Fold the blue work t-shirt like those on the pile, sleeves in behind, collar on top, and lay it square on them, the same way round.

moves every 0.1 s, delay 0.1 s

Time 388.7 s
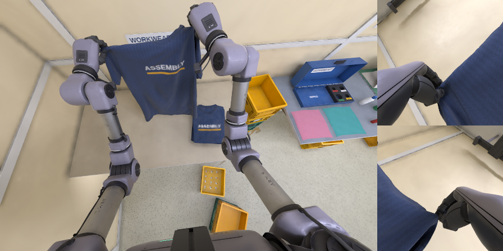C568 R502573377486554583455422543000t511553619i521555625m505557626r489551622l471552609e543625278 L414591368492558581494581442000t515451621i522440626m505442625r489447622l471446609e434635256

R492502517502500500500 L493504518502500501500
R493501517503500501500 L493505517
R493501517t509522485i499491495 L493505517502500500500
R493503517502500500500t509522484 L493504517
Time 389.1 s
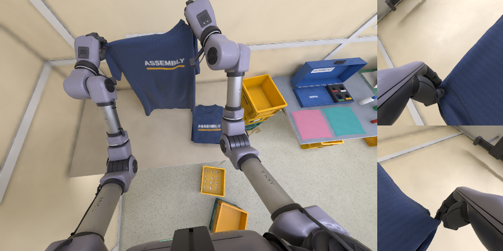C568 R499574384486551585456420541000t511557617i520541619m505561627r489551622l471552609e542623279 L411593375492556582493582443000t515451621i522440626m505442625r489447622l471446609e432633258

R493502517 L492504517
R493502517502501500500 L492504517501499500500
R493502517503501500500 L493505517502500500500
R493501517 L494505517502500500500
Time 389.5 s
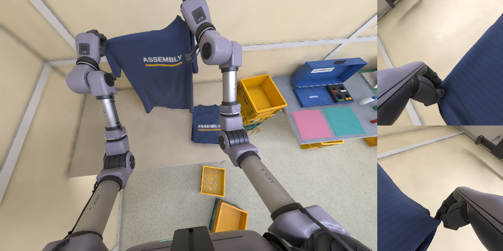C568 R495575392487548587456419538000t511557617i520541619m505561627r489551622l471552609e539618282 L408595383492554584493583445000t515451621i522440626m505442625r489447622l471446609e430628262

R493501516502500500500 L493505516
R496500510 L496502510
R499501503
L500500500
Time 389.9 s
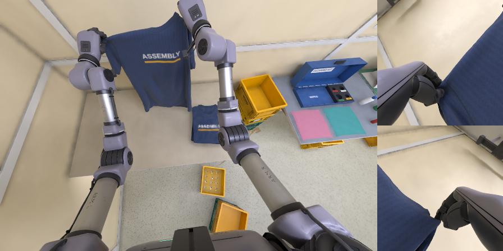C568 R493576397487547587456418537000t511557617i520541619m505561627r489551622l471552609e538615284 L406597388492554584493584446000t515451621i522440626m505442625r489447622l471446609e429625265

hold
hold
hold
hold
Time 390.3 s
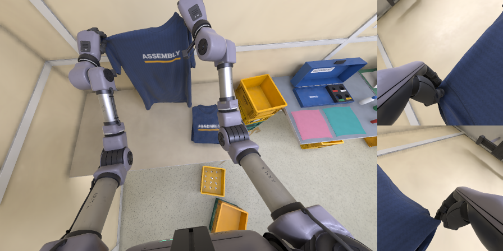C568 R493576397486547587456418537000t511557617i520541619m505561627r489551622l471552609e538615284 L406597388491554584493584446000t515451621i522440626m505442625r489447622l471446609e429625265

R501499500 L501500501
hold
L500499500
hold
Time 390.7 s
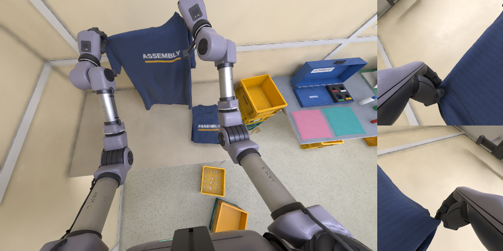C568 R494575397487547587456418537000t511557617i520541619m505561627r489551622l471552609e539615284 L406597388491554584493584446000t515451621i522440626m505442625r489447622l471446609e429625265

hold
hold
hold
hold
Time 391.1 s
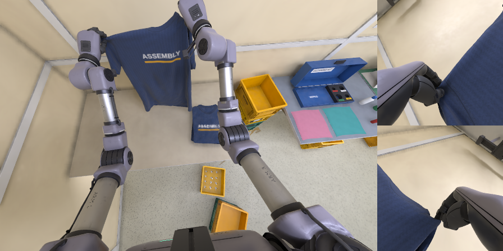C568 R494575397487547587456418537000t511557617i520541619m505561627r489551622l471552609e539615284 L406597388491554584493584446000t515451621i522440626m505442625r489447622l471446609e429625265

hold
hold
hold
hold
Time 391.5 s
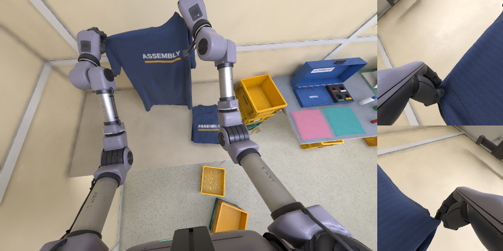C568 R494575397487547587456418537000t511557617i520541619m505561627r489551622l471552609e539615284 L406597388491554584493584446000t515451621i522440626m505442625r489447622l471446609e429625265

hold
hold
hold
hold
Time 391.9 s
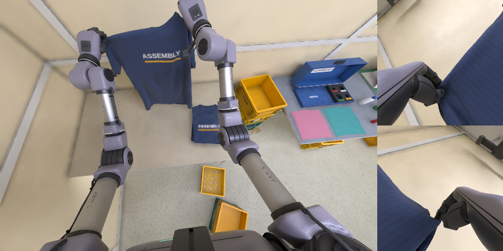C568 R494575397487547587456418537000t511557617i520541619m505561627r489551622l471552609e539615284 L406597388491554584493584446000t515451621i522440626m505442625r489447622l471446609e429625265

hold
R501505499 L500505499
R501510498499500500500 L501510498
R502512497 L502512497
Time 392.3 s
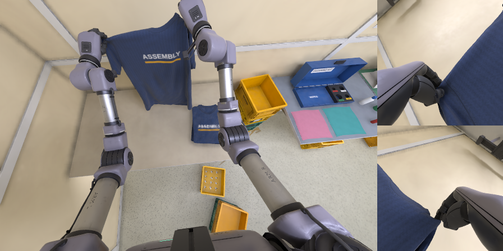C568 R494578396487547587456418537000t511557617i520541619m505561627r489551622l471552609e539617283 L406599388491554584493584446000t515451621i522440626m505442625r489447622l471446609e429626264

R502511496499500500500 L502512497
R502512495498499500500 L502513495499500500500
R502513495 L502512495
R503513495499500500500 L503513494
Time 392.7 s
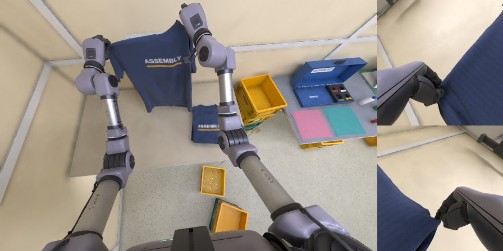C568 R495582395486549586456419539000t511557617i520541619m505561627r489551622l471552609e539619282 L407603386491554584493583445000t515451621i522440626m505442625r489447622l471446609e430629262

R503513494499500500500 L503513493499500500500
R504513493498500499500 L504513493498500500500
R505512492497499499500 L504513492497500500500
R506513490496499500500 L505513490497500500500
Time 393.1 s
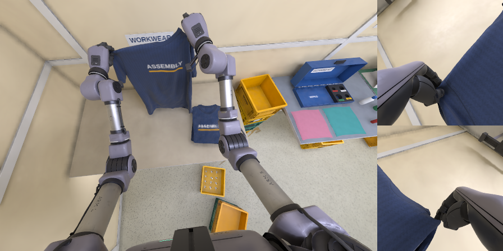C568 R497589391486552584455421541000t511557617i520541619m505561627r489551622l471552609e541624278 L409610382491556582493582443000t515451621i522440626m505442625r489447622l471446609e432633258

R507514488497499500500 L506514489497500499500
R508515487497499499500 L508514487497500499500
R508514486496500499500 L508514486496500500500
R509514485496500499500 L509515485496500500500
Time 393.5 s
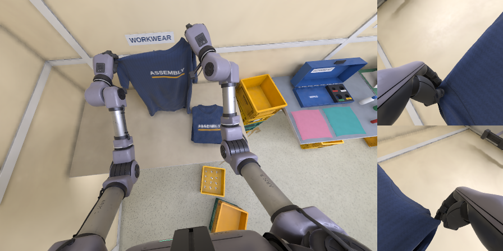C568 R499594386485555582454423544000t511557617i520541619m505561627r489551622l471552609e543628274 L412616377492560580494579440000t515451621i522440626m505442625r489447622l471446609e433636254

R509515484496499500500 L509514484497500500500
R509515483497499500500 L510515483497500499500
R509514482497499499500 L509515483497500499500
R509515482496499499500 L509516482496500500500
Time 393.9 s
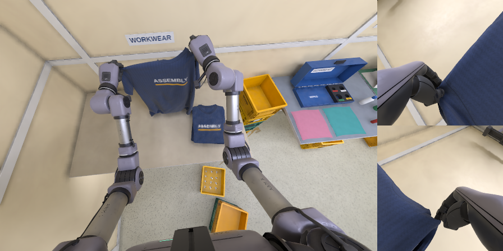C568 R503601379485559579453425547000t511557617i520541619m505561627r489551622l471552609e546634269 L416622370492564577495576436000t515452621i522440626m505442625r489447622l471446609e437641247

R509515482496499499500 L508515481496500500500
R508515482496499499500 L507515482496500500500
R507515482497499500500 L507515482497501499500
R506515483497499500500 L506515482497501499500
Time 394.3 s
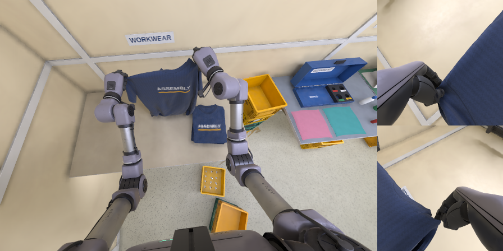C568 R507608370485564576452428551000t511557617i520541619m505561627r489551622l471552609e550639262 L419629362492568573495573432000t515452621i522440626m505442625r489447622l471446609e440645240

R504516483496499499500 L504516483496500500500
R503514484496499499500 L503515485496500500500
R503514484495499500500 L503514485496500499500
R503515484495499500500 L502515484495500499500
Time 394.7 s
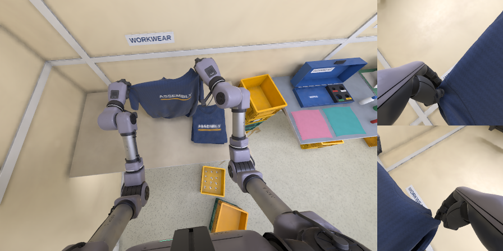C568 R509615362484569571451432554000t511557617i520541619m505561627r489551622l471552609e553644254 L421637353493573569495568427000t515452621i522440626m505442625r489447622l471446609e442649231

R503515485495499500500 L502515484495500500500
R502515484495499500500 L502516484496500500500
R503515484495499500500 L502515484496500500500
R503516484495499500500 L502515484496500500500
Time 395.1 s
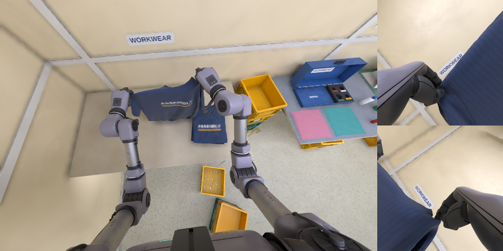C568 R509622355483573566450436558000t511557617i520541619m505561627r489551622l471552609e555646250 L422643347493576564495564423000t515452621i522440626m505442625r489447622l471446609e443651226

R502515485495499500500 L502515485496500499500
R502515484495499499500 L502516484495500499500
R502515484495499499500 L502515484495500500500
R502515485495499500500 L502515484496500500500
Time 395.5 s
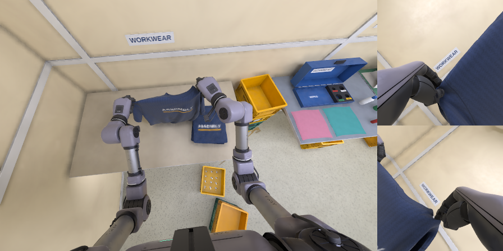C568 R511629347483578560449441562000t511557617i520541619m505561627r489551622l471552609e558649242 L423651339494581558496558419000t515452621i522440626m505442625r489447622l471446609e445653218

R502516484495499500500 L502516484496500499500
R502514484495499500500 L502515485496500499500
R502514485495499500500 L502515485495500500500
R503515485495499500500 L502515484495500500500
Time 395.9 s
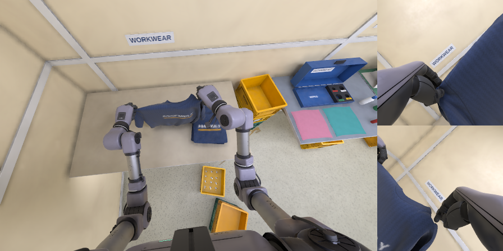C568 R511635341482582555448445565000t511557617i520541619m505561627r489551622l471552609e559651238 L424657332494584554496554416000t515452621i522440626m505442625r489447622l471446609e445654213

R502515485495499500500r500499500 L502514484495500499500
R502514485495499500500 L501514485496500499500
R501514485495500499500r500500499 L501513486496500500500
R501514485496500499500r500501500 L502514485496500500500
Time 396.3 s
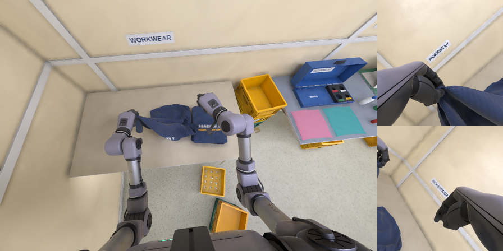C568 R512642334481586548447450569000t511557617i520541619m505561627r489550622l471552609e561652232 L424663325495588548497548412000t515452621i522440626m505442625r489447622l471446609e446654207

R501514485496499500500r500501500 L502513485496500499500
R502514485496499500500t509520487i500494496m500483492 L502514485496500499500
R502514485496500500500t507513493i500499498m500486494 L501514485496500500500
R502513486496500500500t506506498i500503500m500488495 L501514485495500500500
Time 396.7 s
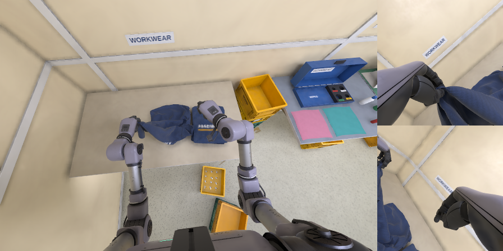C568 R513649326482589542447455571000t511556617i520541619m505561627r489551621l471552609e563653224 L425670318496591542497542409000t515452621i522440626m505442625r489447622l471446609e447654200

R502514486496499499500t505499501i501507502m500491496 L502513485495500499500
R502514485496499499500t503492504i501510504m500493497 L502513486496500499500
R501514485495500500500t502487505i501511505m500495498 L501514486496500500500
R501514486495500500500 L501514486496500500500
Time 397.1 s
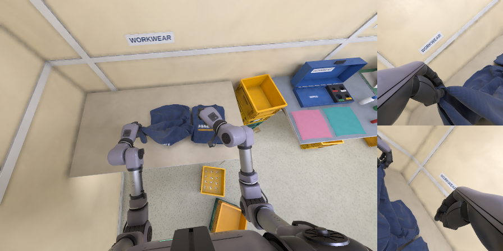C568 R514654321482591537446459573000t511555619i520545619m505560627r489551621l471552609e564654220 L426676312496593537497537407000t515452621i522440626m505442625r489447622l471446609e447654196

R501513486496499500500t501488506i501512505m500494499 L502513486496500500500
R502513485496499500500i501509505m500493499 L502513485496500499500
R502512486496500499500t501489505m500492499 L501512486496500499500
R501513487496500499500i500506503 L501512486496500500500
